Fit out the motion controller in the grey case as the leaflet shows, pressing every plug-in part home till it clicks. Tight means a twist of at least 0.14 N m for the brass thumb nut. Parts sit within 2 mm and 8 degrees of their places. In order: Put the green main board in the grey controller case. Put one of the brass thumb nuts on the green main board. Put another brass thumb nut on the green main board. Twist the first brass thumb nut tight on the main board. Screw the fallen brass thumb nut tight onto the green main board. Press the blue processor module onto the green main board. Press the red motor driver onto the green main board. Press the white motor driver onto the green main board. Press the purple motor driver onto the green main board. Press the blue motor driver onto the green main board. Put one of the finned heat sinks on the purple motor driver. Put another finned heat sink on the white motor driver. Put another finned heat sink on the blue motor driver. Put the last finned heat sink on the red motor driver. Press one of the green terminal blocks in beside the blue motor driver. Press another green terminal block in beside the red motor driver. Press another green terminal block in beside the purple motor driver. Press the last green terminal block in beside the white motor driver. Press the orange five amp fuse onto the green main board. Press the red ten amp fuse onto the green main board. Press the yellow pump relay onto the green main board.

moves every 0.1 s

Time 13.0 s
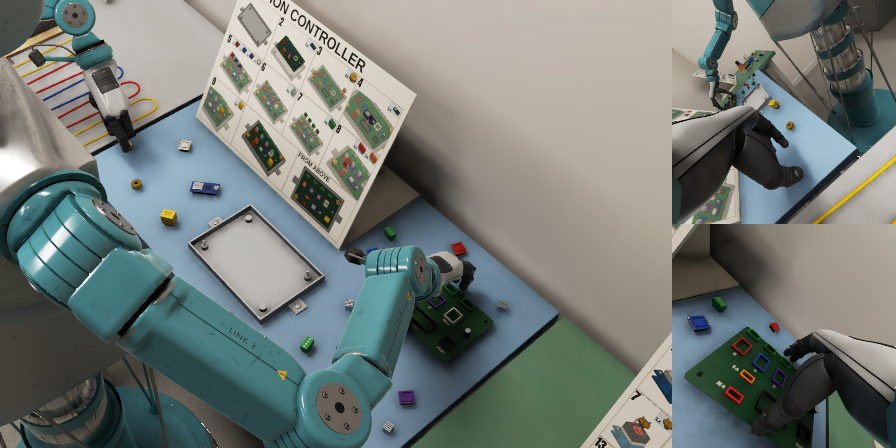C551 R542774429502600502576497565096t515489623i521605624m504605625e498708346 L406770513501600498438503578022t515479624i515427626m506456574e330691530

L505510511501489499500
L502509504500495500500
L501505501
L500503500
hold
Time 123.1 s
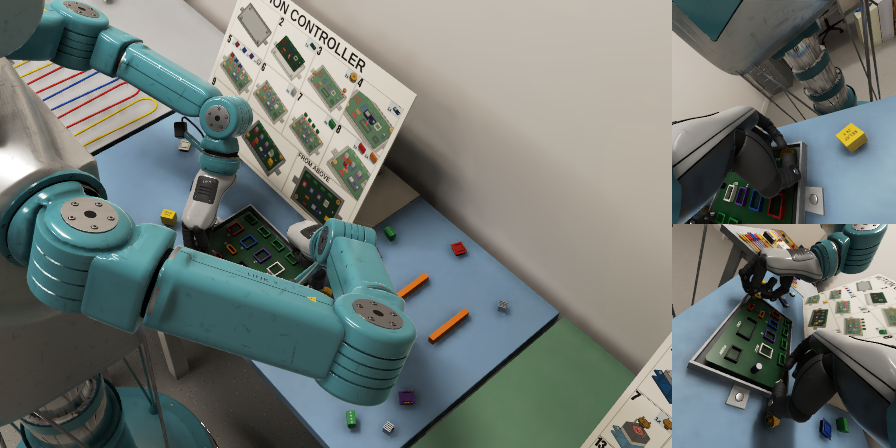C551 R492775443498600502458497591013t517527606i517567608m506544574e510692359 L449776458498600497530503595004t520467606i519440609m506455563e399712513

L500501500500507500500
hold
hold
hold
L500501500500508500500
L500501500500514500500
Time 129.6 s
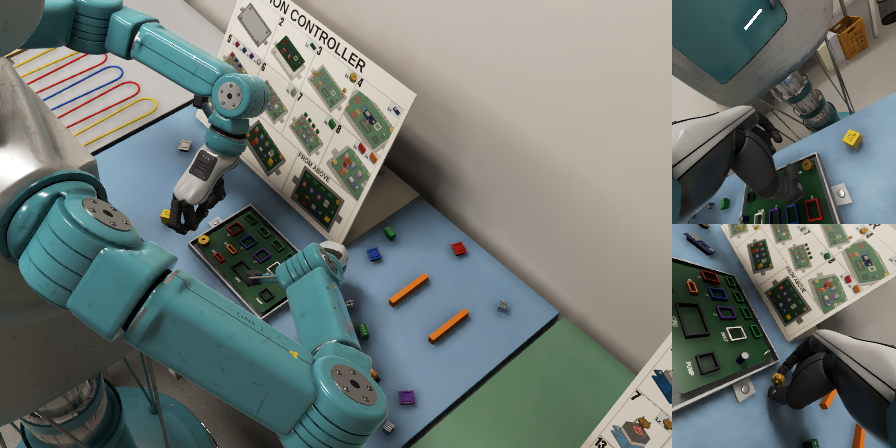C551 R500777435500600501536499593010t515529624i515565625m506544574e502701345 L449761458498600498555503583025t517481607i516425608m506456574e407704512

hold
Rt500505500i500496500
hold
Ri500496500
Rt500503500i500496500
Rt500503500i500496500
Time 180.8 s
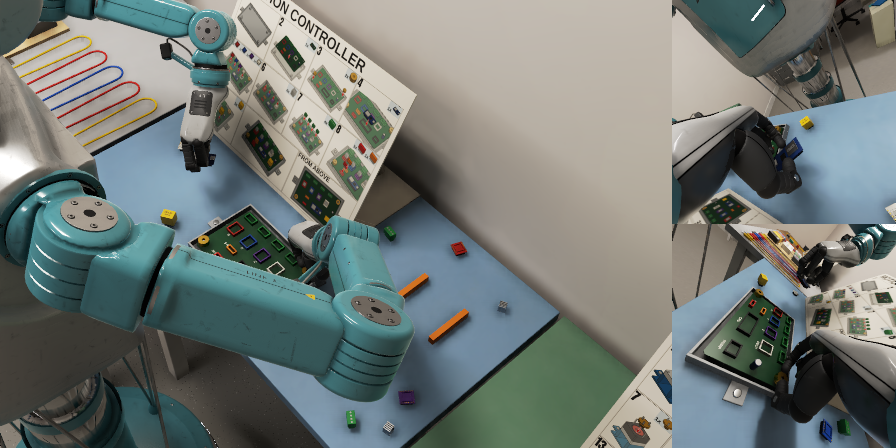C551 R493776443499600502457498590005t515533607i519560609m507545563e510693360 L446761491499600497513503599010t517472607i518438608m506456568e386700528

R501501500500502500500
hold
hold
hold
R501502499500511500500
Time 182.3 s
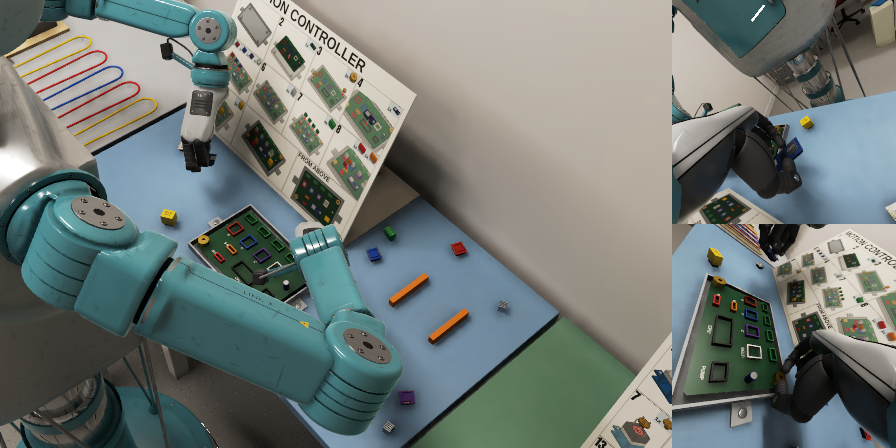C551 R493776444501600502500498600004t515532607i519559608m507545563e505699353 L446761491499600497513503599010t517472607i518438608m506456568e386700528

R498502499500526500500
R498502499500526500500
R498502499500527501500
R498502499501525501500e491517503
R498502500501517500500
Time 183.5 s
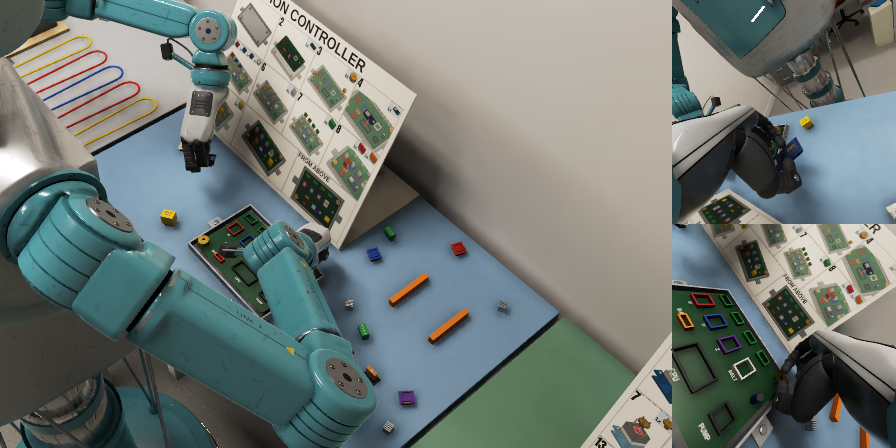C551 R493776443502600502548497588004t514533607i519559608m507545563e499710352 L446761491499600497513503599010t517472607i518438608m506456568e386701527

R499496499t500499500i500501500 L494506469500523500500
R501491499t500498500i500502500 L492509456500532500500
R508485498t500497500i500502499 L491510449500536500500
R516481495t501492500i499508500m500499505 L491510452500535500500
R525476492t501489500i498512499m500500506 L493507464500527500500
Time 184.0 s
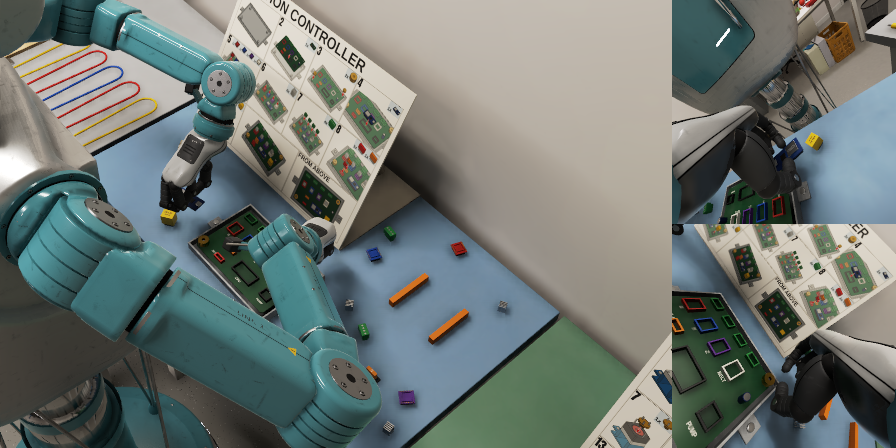C551 R496771442502600502549497587010t514529607i518563608m507544564e501706350 L442766469499600498564502577010t517472607i518438608m506456568e400705517

R531473491t502491501m500500506 L496504477500517501500e519500484
R527478493t502496499m500500506 L498502489500508500500
R519486495t502499499 L499501497500503500500
R509494497m499500503 L500500500
R503498499
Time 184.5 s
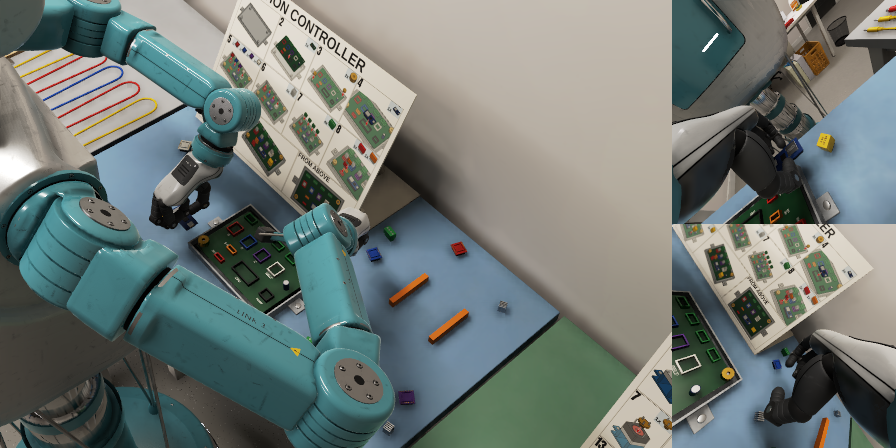C551 R507761439502600502549497587023t516521606i517573608m507544573e503697345 L441767462498600498576503565010t517472607i518438608m506456568e405705513

Rm500500501
R500500500 L500500500
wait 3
L499500500
hold
L499500500
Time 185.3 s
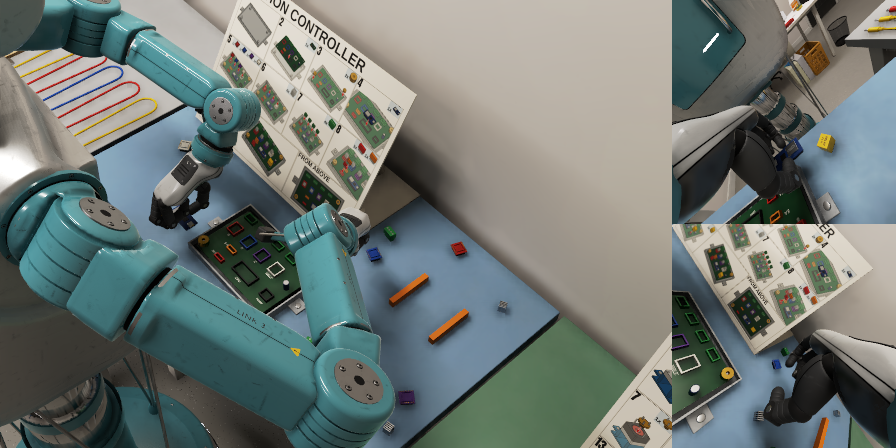C551 R508761439502600502549497587023t517521606i517573608m506544574e503697345 L441767462498600498576503565010t517472607i518438608m506456568e405705513

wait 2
B500499500
B502491500
B505477500
L502500498 B509463500
B511453499
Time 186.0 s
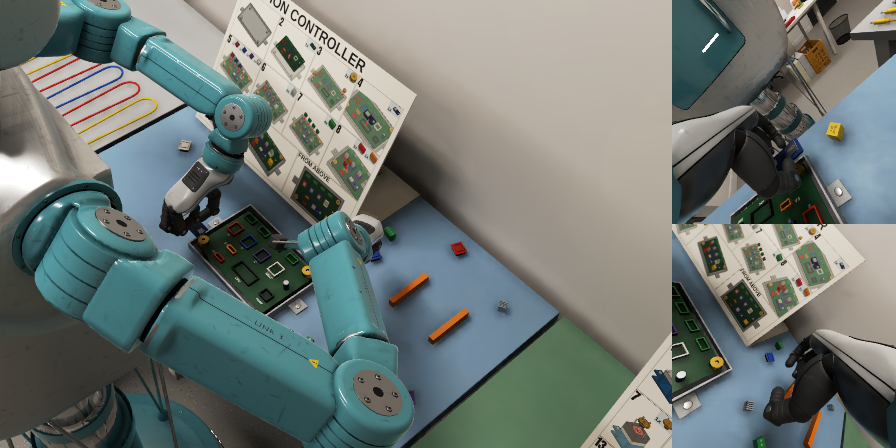C551 R512761435502600502549497587023t517521606i517573608m506544574e511697340 L445767459498600498575503566010t517472607i518438608m506456568e412705508

B512449499
B511452500
B509461500
B505475500
hold
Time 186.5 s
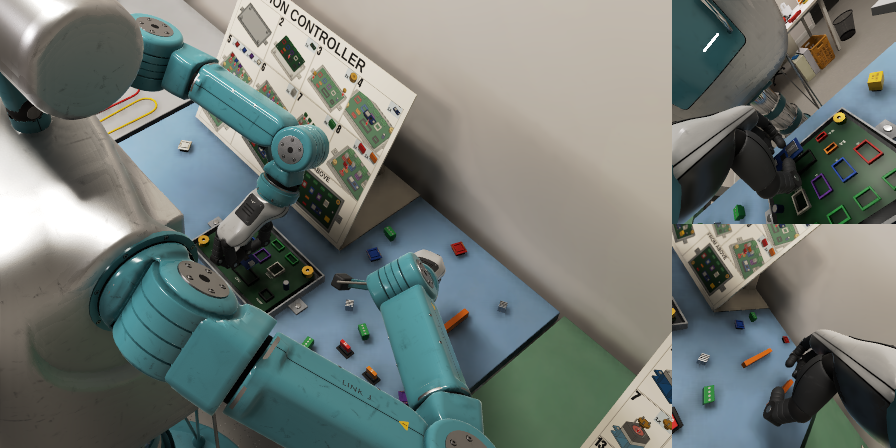C551 R534761419501600503549497587023t517521606i517573608m506544574e530697326 L468767442497600499576503565010t517472607i518438608m506456568e432705493

hold
hold
hold
hold
hold
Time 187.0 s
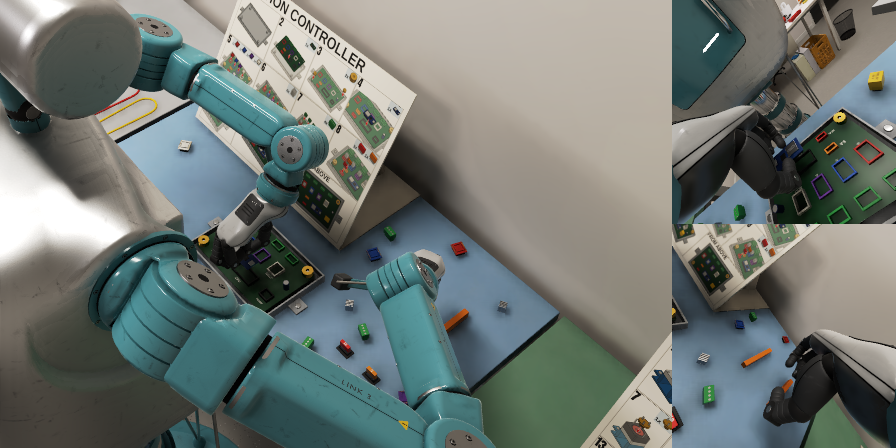C551 R534761419502600502549497587023t517521606i517573608m506544574e529697326 L467767443498600498576503565010t517472607i518438608m506456568e431705494

hold
R503502506500496499500 L500507500
R508504513499492499500 L501513499
R515507526499484498500 L501513499
R521510537499477497500 L500509500
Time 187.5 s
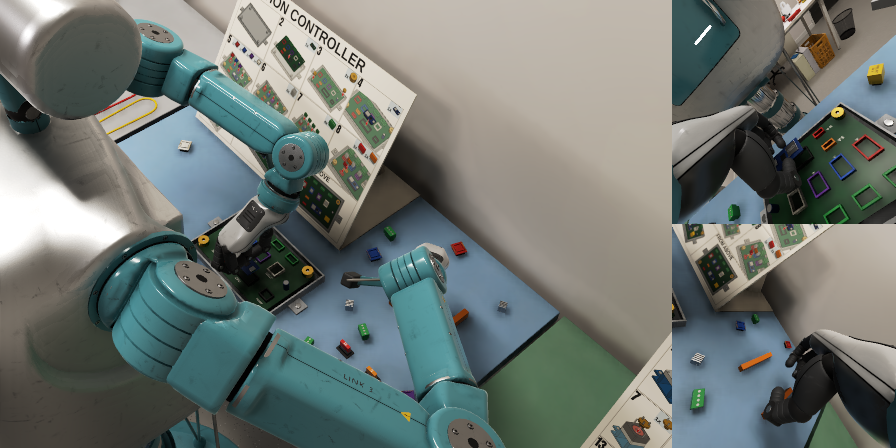C551 R536762423502600502542498591023t517521606i517573607m506544574e531698331 L467770443498600498576503565010t517472607i518438608m506456568e432707492

R525513545499472496500 L500506501
R527514549499469495500e512493556 L500505501
R527513547500470494500e508493558 L500504500
R527511543501473494500e499502556
R523512537501477495500 L500501500
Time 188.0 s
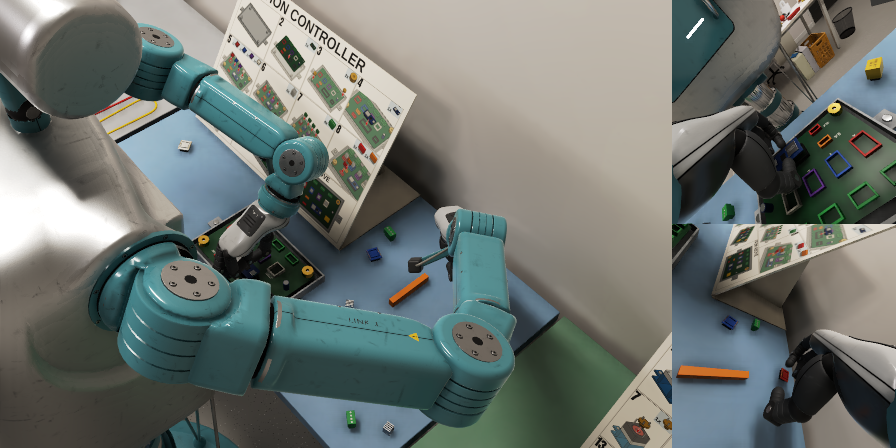C551 R551770449510599503487498599023t517521606i517573607m506544574e535697359 L467773443498600498576503565010t517472607i518438608m506456568e431708492

R518513531501481497500
R512514521501486498500
R507512511501492498500
R503509503
R502505500
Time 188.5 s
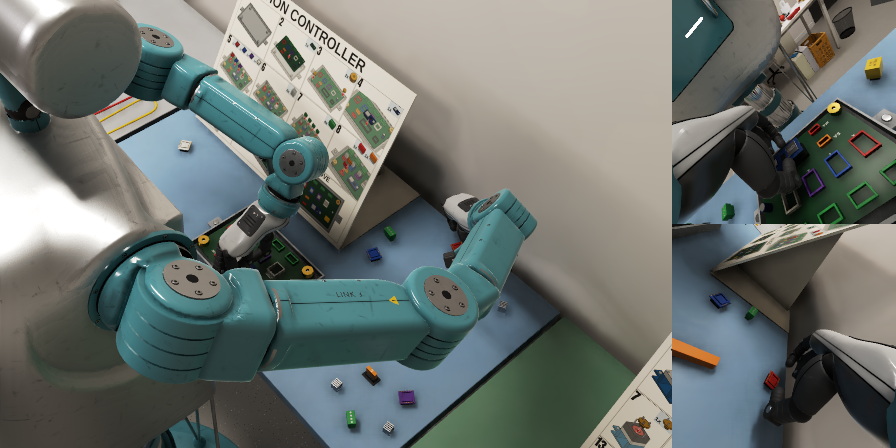C551 R556776459512599507466497594023t517521606i517573607m506544574e529703376 L467773443498600498576503565010t517472607i518438608m506456568e431708491

hold
R501501500
hold
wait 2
L499503499499501498500
L499505499498501496500
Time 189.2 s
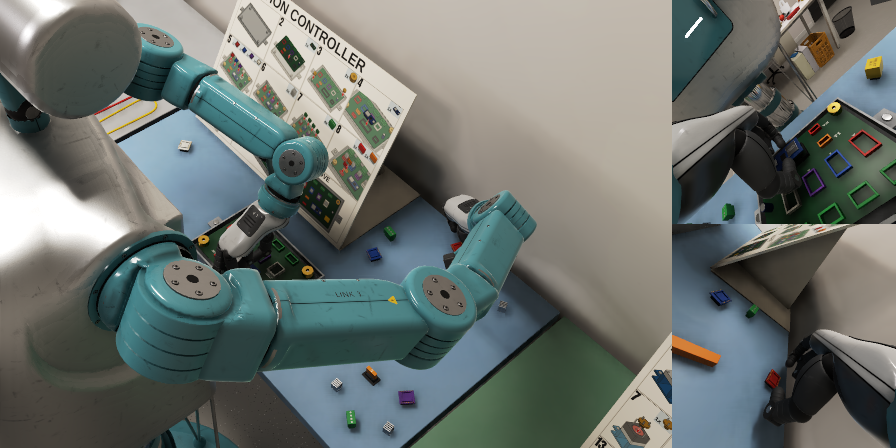C551 R557776459512599507466497594023t517521606i517573607m506544574e528703376 L467773443498600498576503565010t517472607i518438608m506456568e431708492

L499505500498497497500
L500503500499496499500
L500503500500504500500
L500503500500511500500
L500503500500502500500
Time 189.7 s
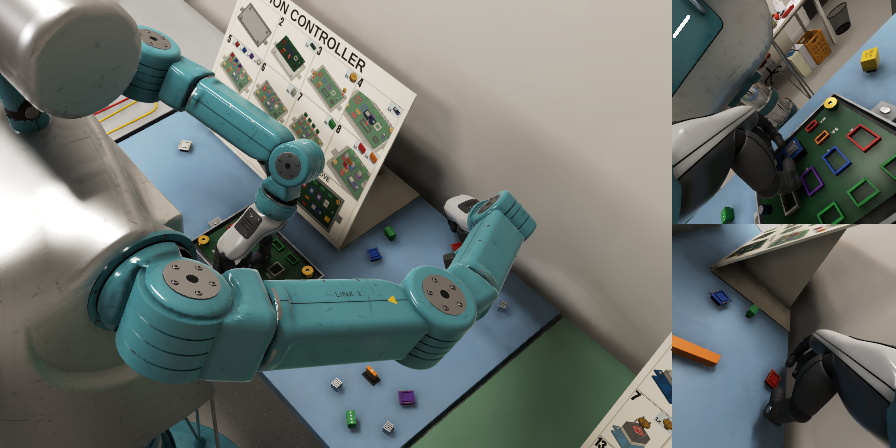C551 R557776459512599507467497594023t517521606i517573607m506544574e528703376 L467775443501600496579501561010t518472607i518438608m506456568e431709491

L500504500500490500500
L500504500500495500500
L500505500500506500500
L500506500501506500500
L500506500501500500500
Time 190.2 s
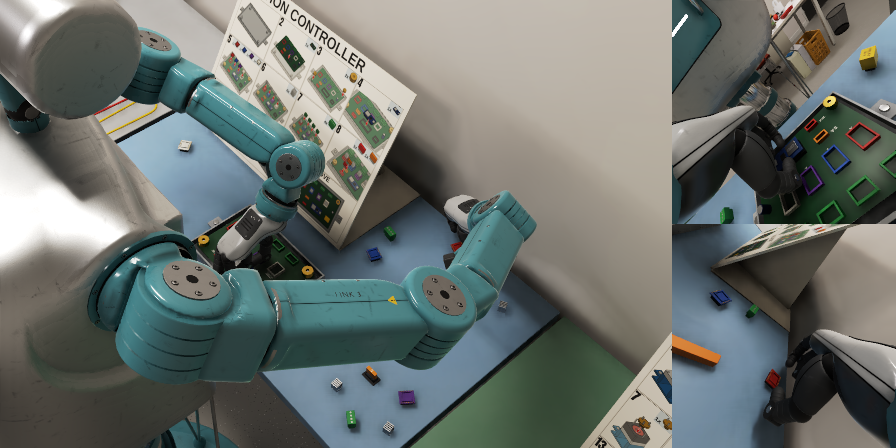C551 R557776459512599507467497594023t517521606i517573607m506544574e528703376 L467776443501600496578501562010t518472607i518438608m506456568e430709491

L500505500500497500500
hold
hold
R500502500500499500500t500505500i500495500 L499506500
R500505501 L499508500
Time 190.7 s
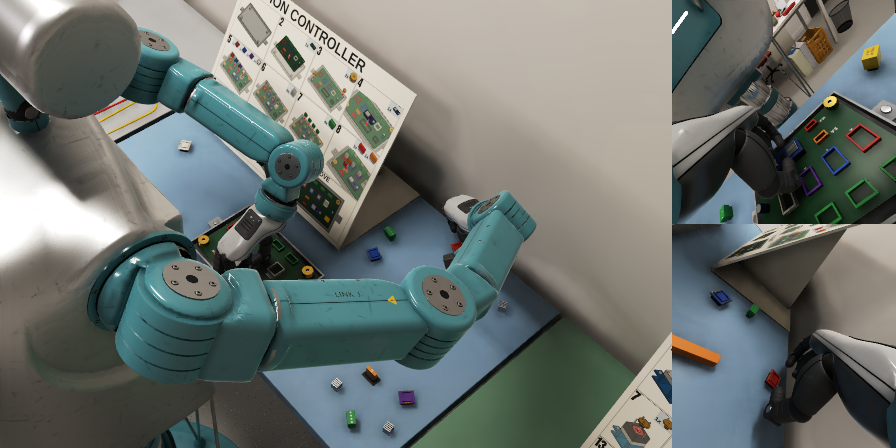C551 R557776459512599507466497594021t517522606i517572608m506544574e528704376 L467776443502600496576501564010t517472607i518438608m506456568e430710492

R500507501i500495500 L499510500
R500507501i501495500 L499511500
R500506501t501501500i501495500 L499509500
R500505500t501502500i501495500 L498510500t500498499i500505499
Rt500503500i500495500
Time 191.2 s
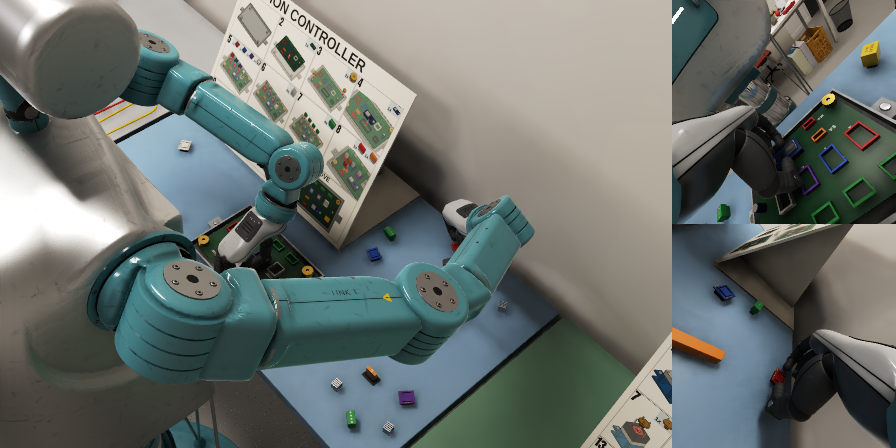C551 R556779459512599507466497594012t517526606i518564608m506544574e526705379 L467777443502600496576501565010t517471605i518437607m506456568e430710491

Rt500504500i500495500 L498508500
Rt500504500i500495500 L498503499
Rt500504500i500499500 L499498499
Rt500499500i500499500 L499498499
Rt501502499i501496498m500500499
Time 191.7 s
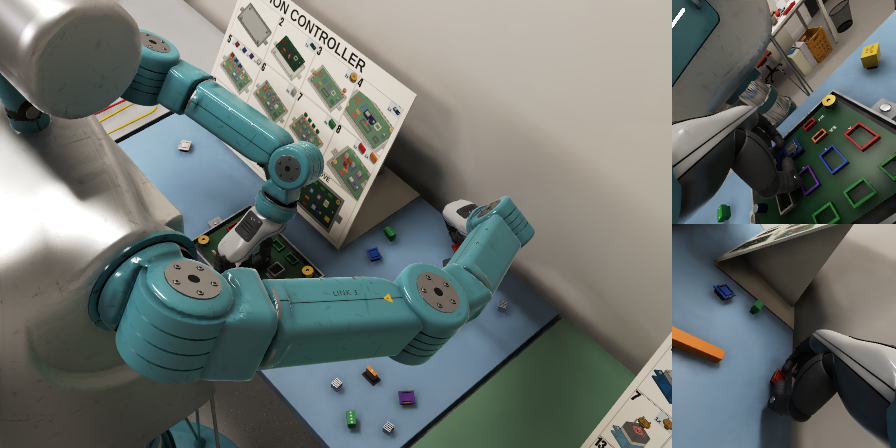C551 R557780459512599507466497594007t517530606i518560608m506544574e527705379 L467777443502600497576501565009t517471607i518438608m506456568e430710491

Rt500504498i501493497m500500497
Rt501507497i502493496
R500501500i501493496m500500497
Rt501507497i501493497m500500497
Rm500500497
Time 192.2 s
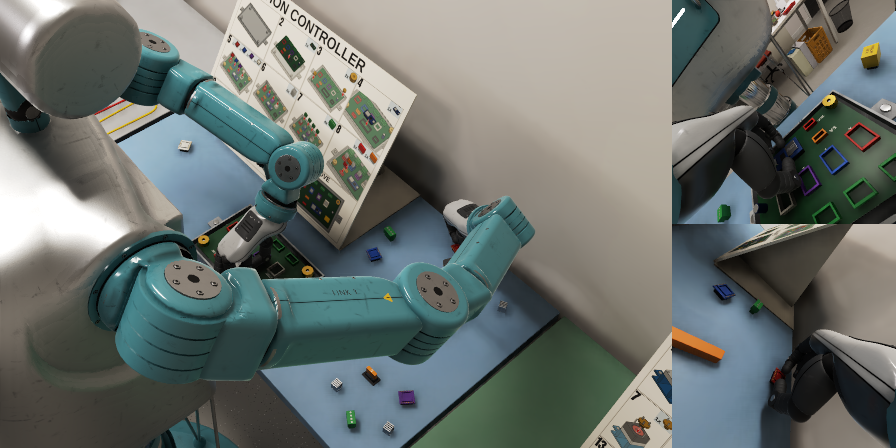C551 R557779459512599507466497594004t518532606i519558607m507544570e527705379 L467777443502600497576501565009t517472607i518438608m506456568e430710491

Rm500500497
hold
R499498500m500500497 Lt500499499i500502499
R499491500 Lt500500501i500501500
R494482497500502500500t500506497i501493498m500500497 Lt500501500i500499500
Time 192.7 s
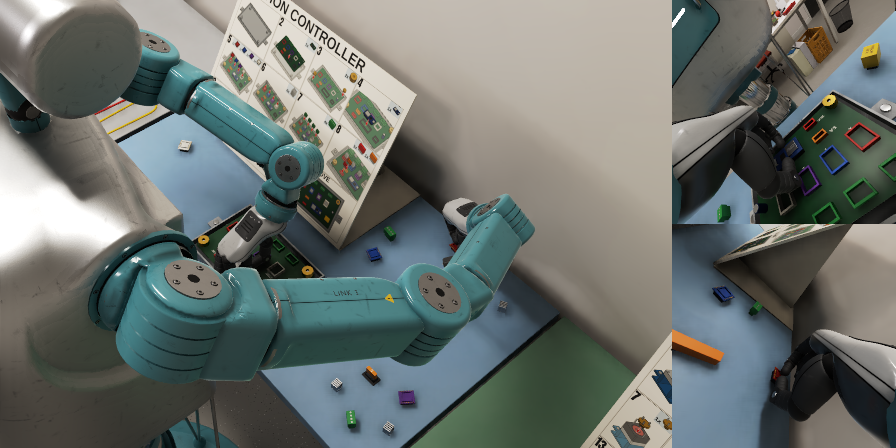C551 R556778459512599507466497594000t518537604i519552605m507544565e527704378 L467777443502600497576501565010t517472607i518438609m506456568e430710491

R485476491500506500500t500503499i500496499m500501498 L500498499t500502500i500498500
R475480486500509500500t499498503i499502503m500500510e519480462 L500496499t500503500i500497500
R480490489500507500500t500501503i500500503 Lt499503500i499497500
R490498496500503501500t500503502i500500502 L501497501t499509500i499491499m500500502
Rt500505500 Lm500500504
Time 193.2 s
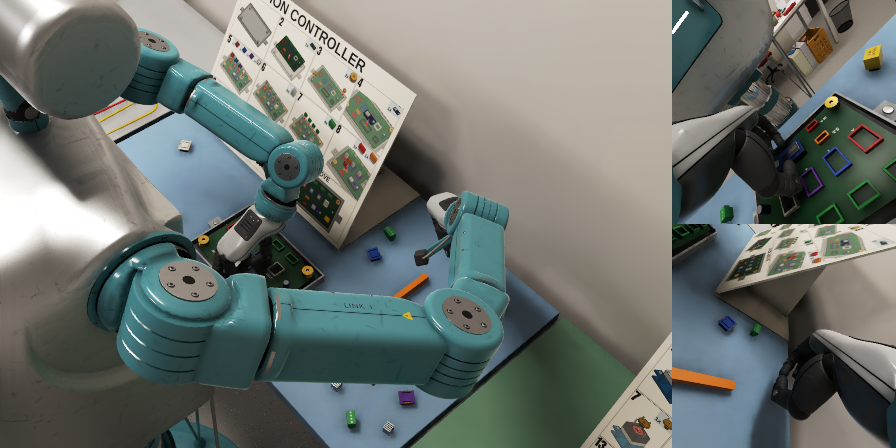C551 R549770455514599506475498597000t518538607i519551608m507544574e534698365 L467776442502600496576501564017t517477607i517433608m506456569e430710491

Rt500501499 Lt500503499m500500505
Rt500502498i500497498m500500498 Lt500499499
Rm500500497 L500500500
Rm500500497 Lm500500501
Rm500500497
Rm500500497
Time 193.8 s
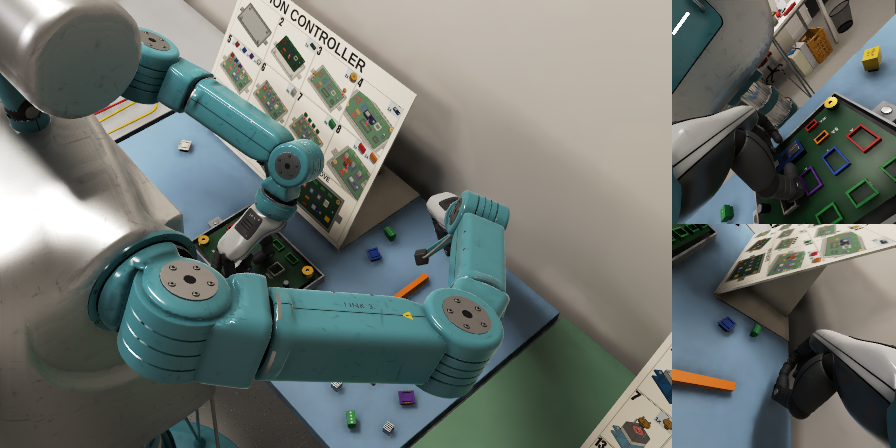C551 R549770455513599506475498597000t518540606i519551608m507544571e534698365 L467776443502600496576501565023t517480606i517427608m506456574e430710492

hold
R500499500 L500499500
R500497500t500500499i500501500m499500501 L500495500
R500495500t500498500i499505500m499500502 L499492503500497500500
R500495500t500496500i499507500 L496490511500490500500
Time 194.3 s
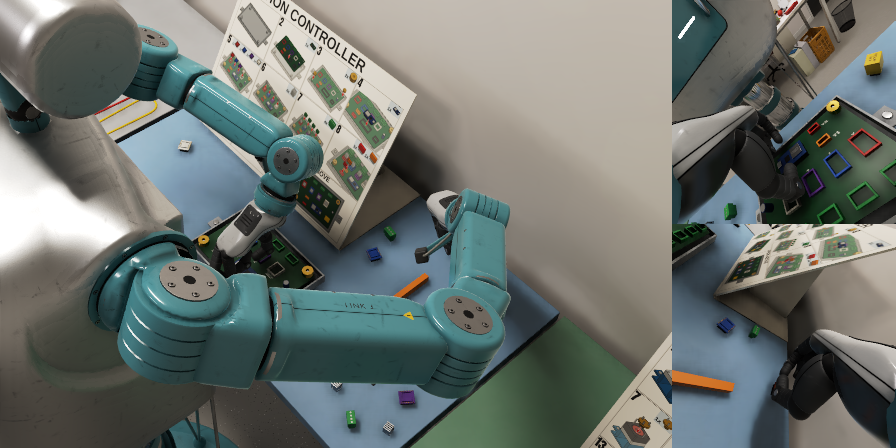C551 R549769455513599506475498597000t517538606i519554607m506544570e534697365 L467773443502600496574501567023t517480606i517427608m506456574e429709493

R500496500i499506500m500500502 L493491521500482500500
Rm500500502 L489492534500472500500
Rm500500502 L485493543500463501500
Rm500500502 L483492549499457501500
L483492551499456501500e435486527
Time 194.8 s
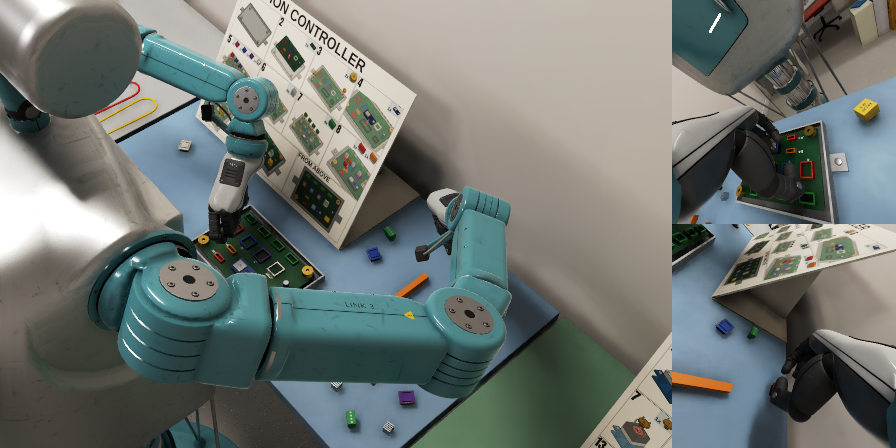C551 R549768455513599506475498597001t517535606i518559608m506544573e534697364 L461769461502600498530501595023t517479606i517427608m506456574e406707507

L483492552500456501500
Rm500500501 L483492551500456501500
L483492551499455501500
L483492551499455500500
L483492551499456500500
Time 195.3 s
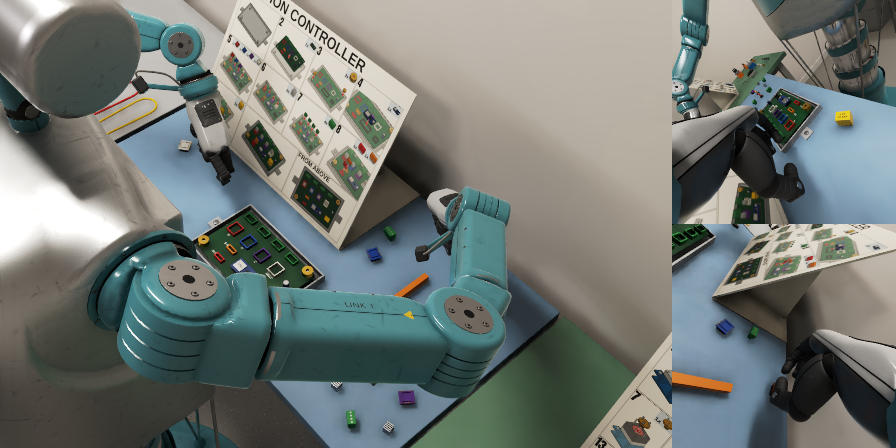C551 R548768455513599506475498597001t517535606i518559608m506544574e534697364 L451765491502600499444502583023t517480606i517427608m506456574e374697514

L483492550499457500500
L484493547499460500500
L486494541500465500500
L491496530500474500500
L495497518500484500500
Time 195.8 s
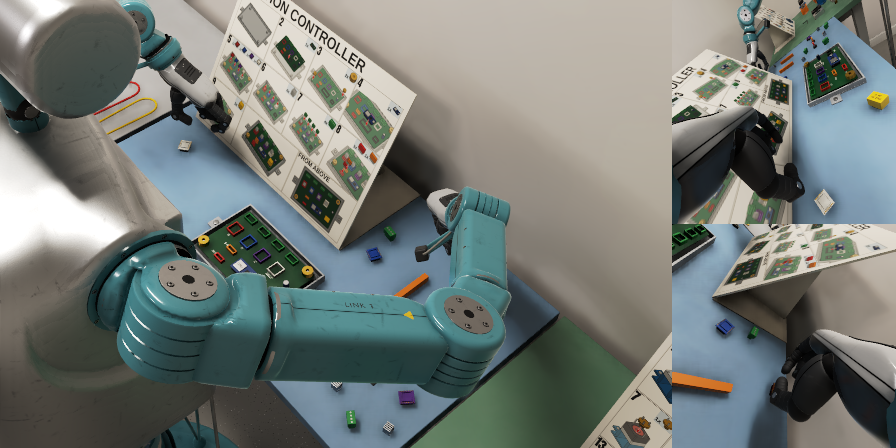C551 R548768455513599506475498597001t517535606i518559608m506544574e534697364 L445761511503600499407503536023t517480606i517427608m506456574e357688512

L497499508500493500500
hold
L500500500
hold
hold
B504500500
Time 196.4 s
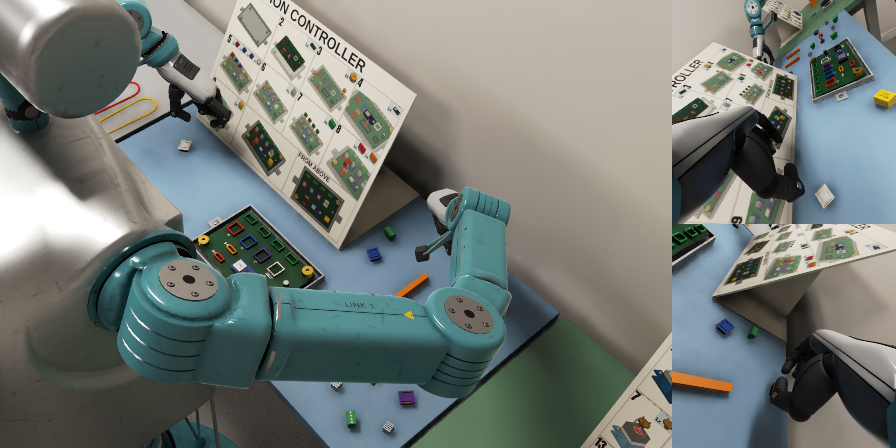C551 R549768455513599506475498597001t517535606i518559608m506544574e534697364 L444761513503600499405503532023t517480606i517427608m506456574e356687512

B512501500
B517502500
B513501500
hold
hold
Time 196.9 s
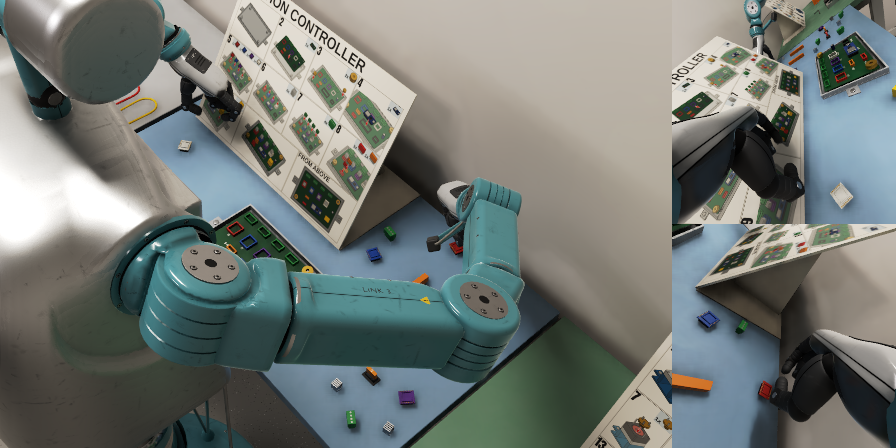C551 R553769459513599505475498597001t517535606i518559608m506544574e538697368 L448761517502600499405503533023t517480606i517427608m506456574e360687516

hold
hold
hold
hold
R500500500500499500500t500499500i500501500
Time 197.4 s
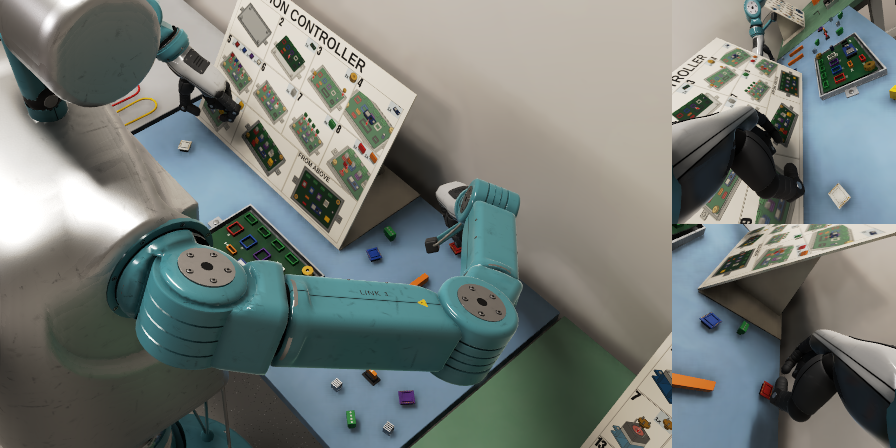C551 R552768459513599506475498597001t517535606i518559608m506544574e538697368 L448761516503600499405503533023t517480606i517427608m506456574e360687515

R502502501500495500500t500493501i499507500
R505505502500491500500t499488501i498512500
R509511502500486500500t499488501i498512500
R510516503500483500500t499491502
R506516502500487500500t500496500
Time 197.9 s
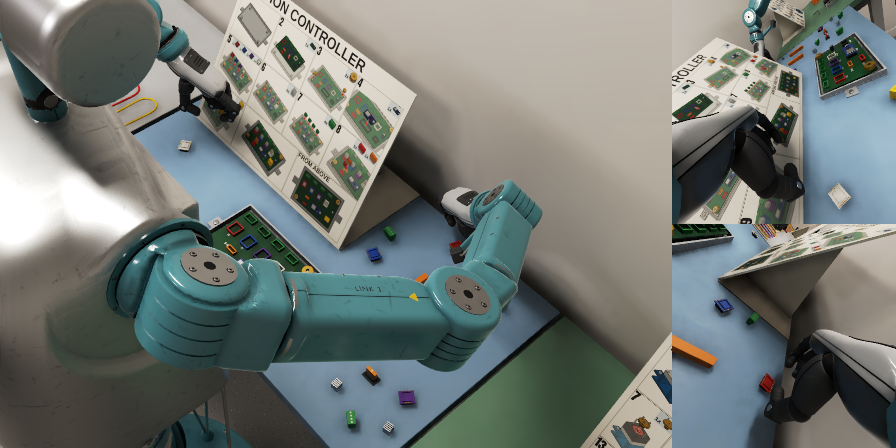C551 R556773460511599508455497589022t516521608i517572608m506544574e535701375 L448761516503600499405503533023t517480606i517427608m506456574e360687515

R502512501500493500500i500501500
R501507500
R501503500t500500499
R501502500
hold
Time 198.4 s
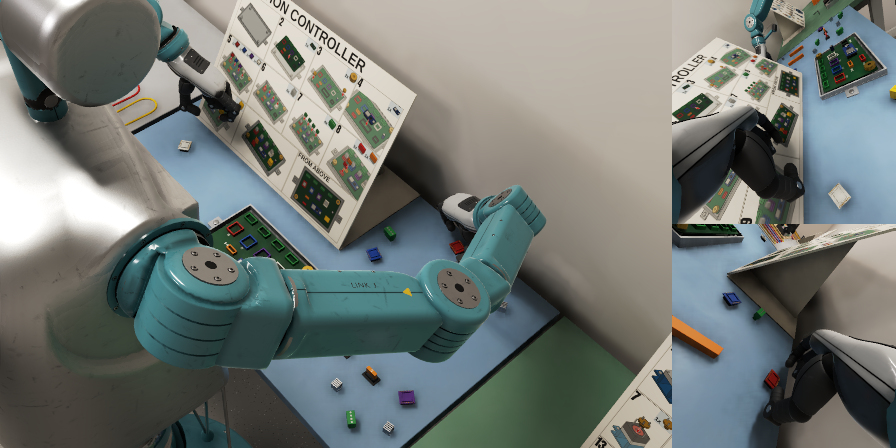C551 R556776460511599509452497588022t517521606i517573608m506544574e533703379 L448761516503600499405503533023t517480606i517427608m506456574e360687515

hold
hold
R500502500500501500500t500505500i500495500
R500504500501503500500
R499506500501504499500i500495500
R500506499500504499500i500495500
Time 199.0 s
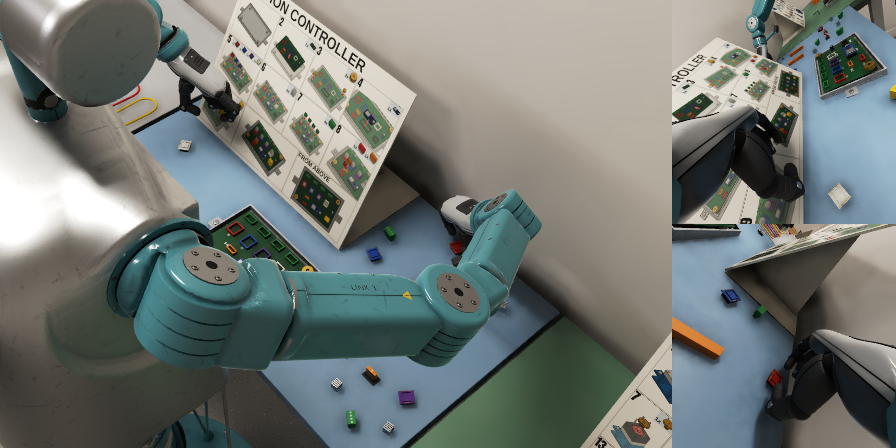C551 R556778460512599509456497590015t517526606i517568608m506544574e532704378 L448761516503600499405503533023t517480606i517427608m506456574e360687515

R500506499500503500500t500501500i500495500
R501504500t501502500i501495500
Rt501503500i501495500
R500501500t501504500i501495500
Rt500504500i500495500
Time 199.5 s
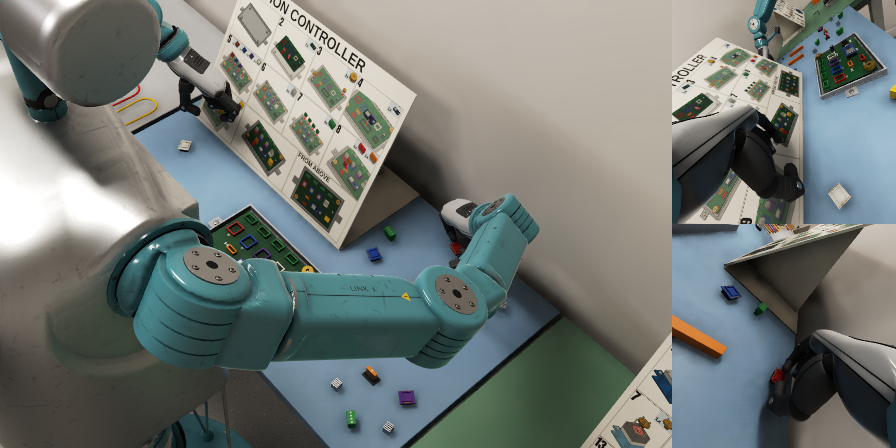C551 R556780460512599509458497590007t518530606i518560608m506544574e532705378 L448761516503600499405503533023t517480606i517427608m506456574e360687515

Rt500504500i500495500
R500500500t500499500i500498499
Rt500502498i501496497m500500498
Rt500505497i501494496m500500497
R500499500t500507497i501494496m500500497
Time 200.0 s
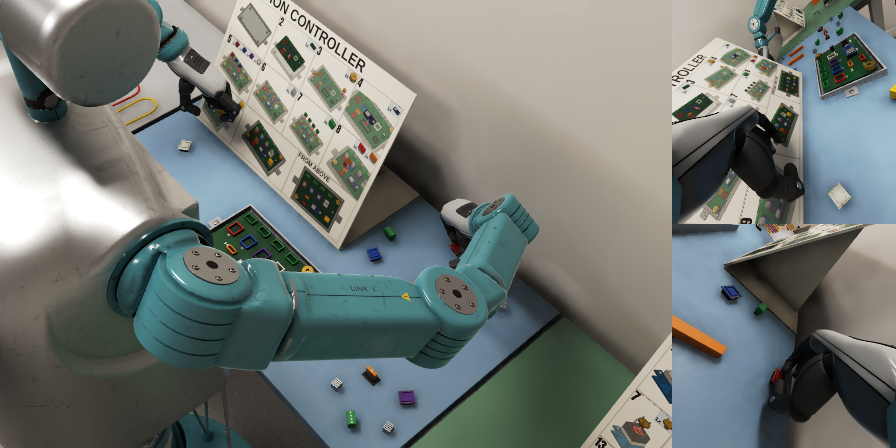C551 R556779460512599509457497590004t518531606i519557607m506544572e532705378 L448761516503600499405503533023t517480606i517427608m506456574e360687515

R499493500t500507497i501493497m500500497
R498486499499501500500t501506497m500500497
R491479495500505500500t501504499i501496499m500500497
R481476489500508500500t500503500i500497500m500500497e517479468
R476484487500509500500t499501503i499500503m500500506
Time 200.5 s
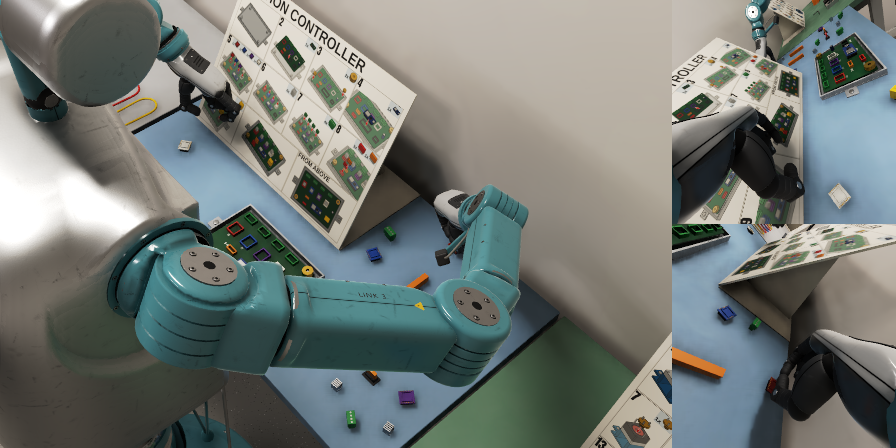C551 R551771457513599507465498594000t518538604i520550605m506544567e537700369 L448761516503600499405503533023t517480606i517427608m506456574e360687515

R485493492t499502503
R494500498500502501500t500503502i500500502
Rt500505500
Rt500502499i500498499
Rt500502498i500497498m500500497
Rt501502498
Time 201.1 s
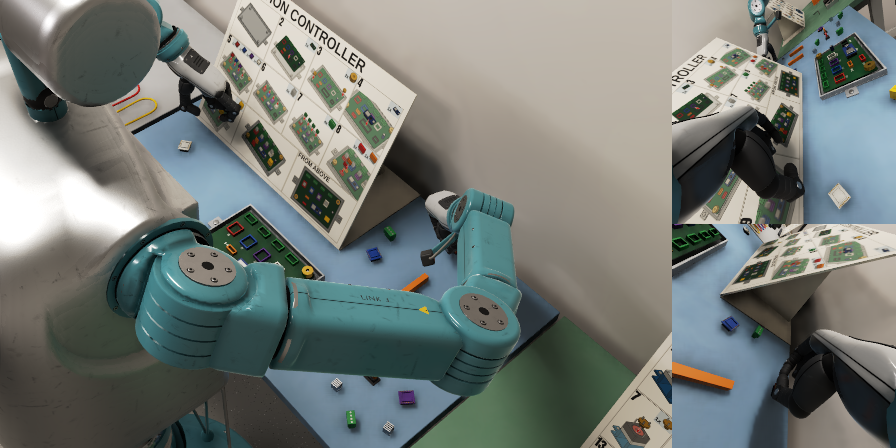C551 R548770455513599507468498595000t517540607i519552608m506544574e538697365 L448761516503600499405503533023t517480606i517427608m506456574e360687515

Rm500500497
Rm500500497
Rm500500497
hold
R503501502500499500500t500501499i500499499
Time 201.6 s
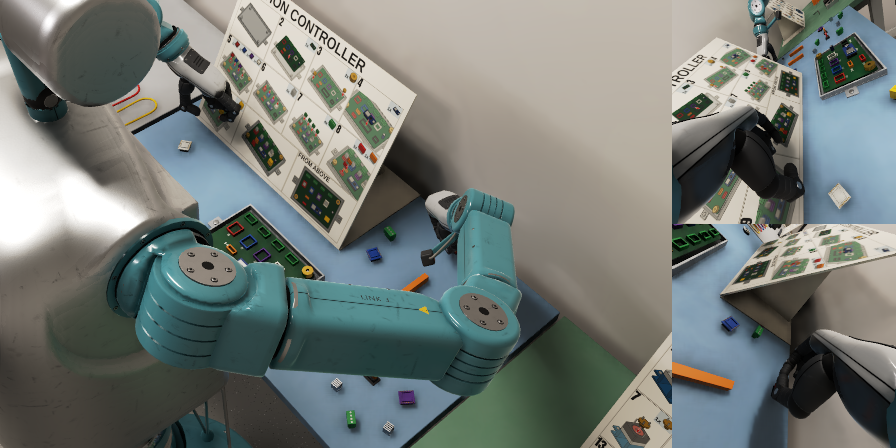C551 R548770456513599507468498595000t518540606i519551608m507544569e538697365 L448761516503600499405503533023t517480606i517427608m506456574e360687515

R508502504500497500500t500499500i500502500m500500502
R515506507500494500500t500496500i499507500m500499504
R520511510500492500500t500496500
R516513508500493501500m500500503
R508511505
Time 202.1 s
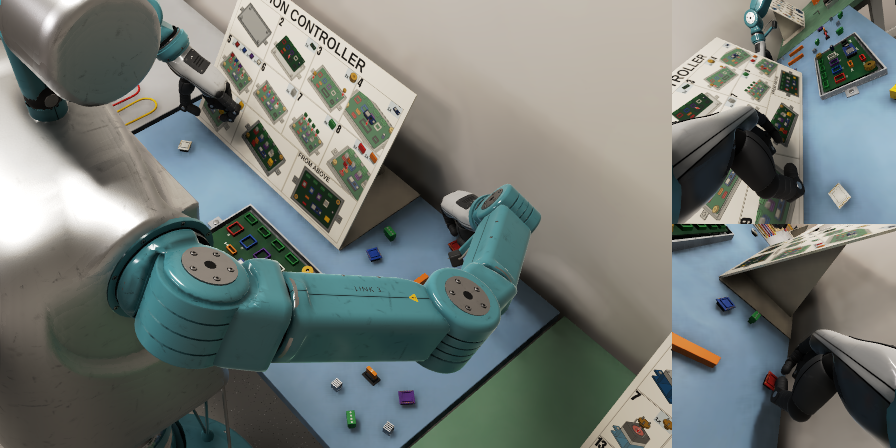C551 R556775459511599508458497591000t517536606i518558607m507543573e535702374 L448761516503600499405503533023t517480606i517427608m506456574e360687515

R503508501m499501502
R501504500500500499500
hold
R500501501
hold
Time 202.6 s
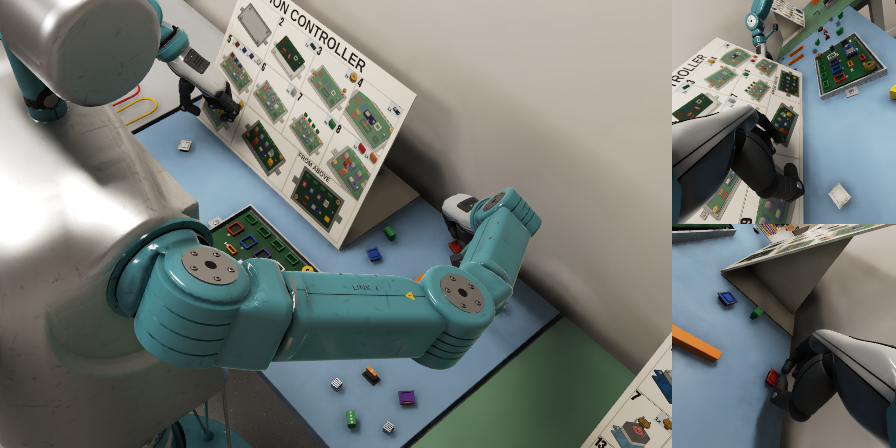C551 R556776460512599508458497591001t517535606i518558608m506544574e534703376 L448761516503600499405503533023t517480606i517427608m506456574e360687515

hold
Rt500499500i500501500
R500502500500498500500t500494501i499506500
R500504501500495500500t500492500i499508500
R499506502500494500500
R499506501500495500500
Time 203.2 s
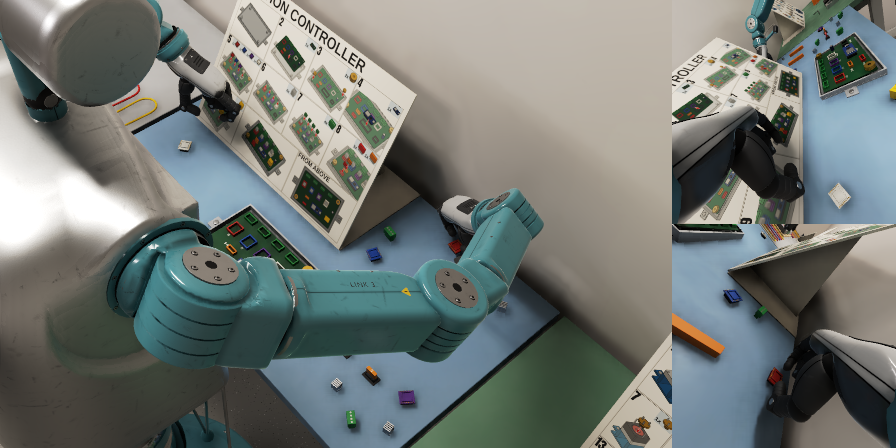C551 R556778460511599509452497588012t517528606i517566608m506544575e532704379 L448761516503600499405503533023t517480606i517427608m506456574e360687515

R499505501500497500500
R500504500
hold
R500501500
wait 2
Rt500505500i500495500
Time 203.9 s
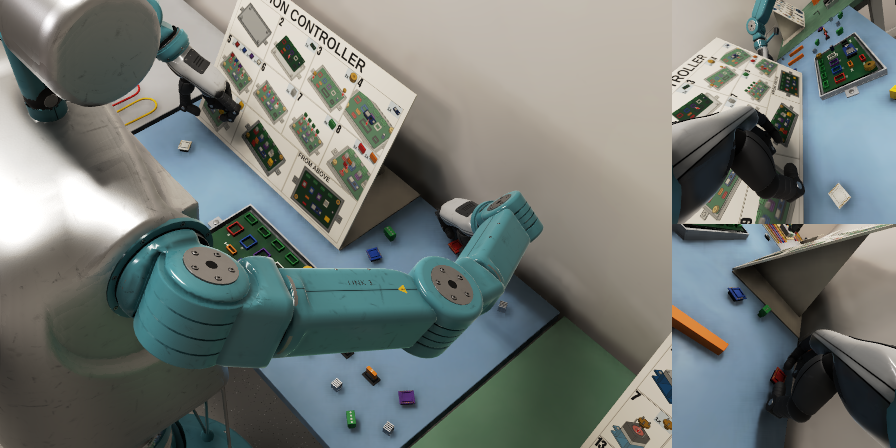C551 R556780460511599509451497587013t517527606i517567608m506544575e531705381 L448761516503600499405503533023t517480606i517427608m506456574e360687515

hold
Ri500495500
Ri501495500
Rt500501500i501495500
Rt500498500i500499499
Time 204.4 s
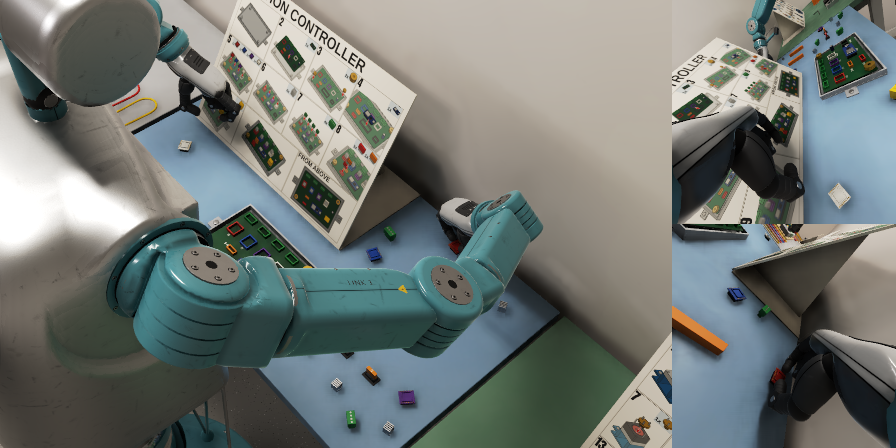C551 R556779460511599509451497587006t517531607i518560609m506544574e531705381 L448761516503600499405503533023t517480606i517427608m506456574e360687515

Rt500501498i500497497m500500498
Rt501505497i501495497m500500497
Rt501507497i501493497m500500497
Ri501494498m500500497
Rt501506498m500500497
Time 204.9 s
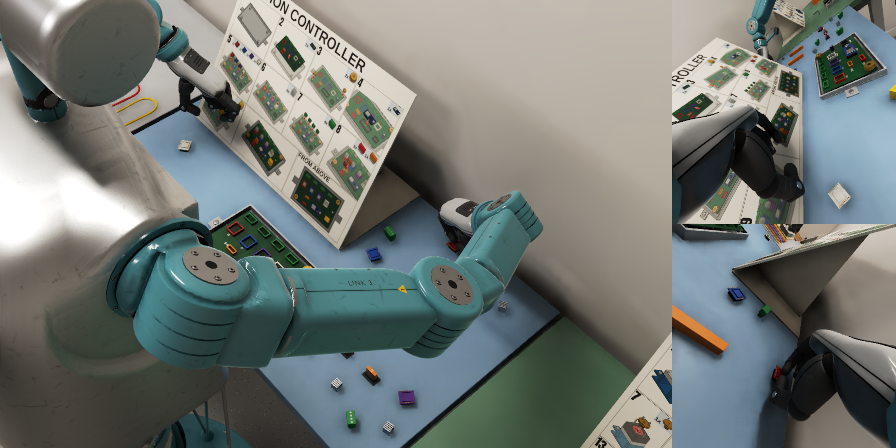C551 R556779460511599509451497587000t518537604i519554605m506544570e531705381 L448761516503600499405503533023t517480606i517427608m506456574e360687515

Rt500504499i500496499m500500497
Rt500502500i500498500m500500497
Rt500502500i500497500m500500497
Rt499498503i499502503m500500507
Rt500502503i500499503
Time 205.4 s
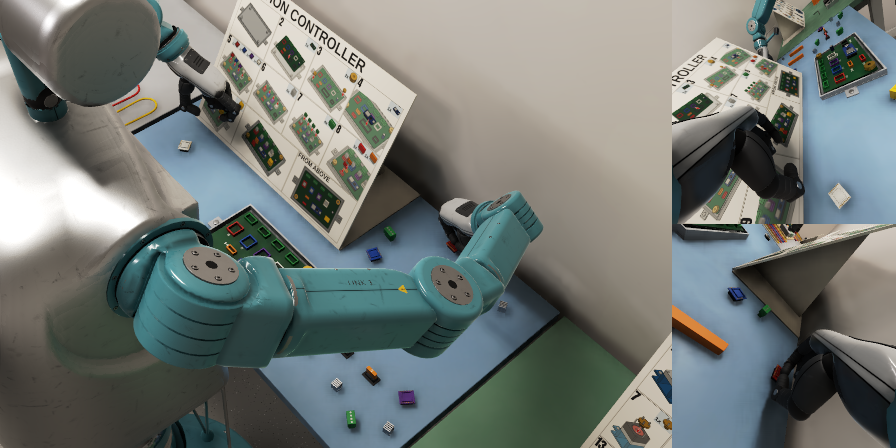C551 R556780460511599509451497587000t518539604i519552606m506543568e531705381 L448761516503600499405503533023t517480606i517427608m506456574e360687515

hold
Rt500503501
Rt499500500i500499499
R500500500t500503498i500496497m500500498
Rt501505497i501493496m500500497
Rt501506497m500500497
Rm500500497
